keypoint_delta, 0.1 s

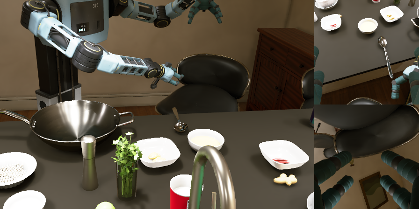R 118 563 1517, 60 40 70, -64 -29 71, 35, tips 18 -25 130, 19 26 131, -19 26 131, -19 -26 131. L 223 278 1496, -2 55 -84, -99 8 8, 112, tips 19 66 131, 19 -66 131, -19 -66 131, -19 66 131. Camera 671, 2 43 90, 100 -5 0

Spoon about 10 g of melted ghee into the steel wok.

R463523480530477473573416464t500500500i500500500m500499500r500500500 L500500500500500500500500500
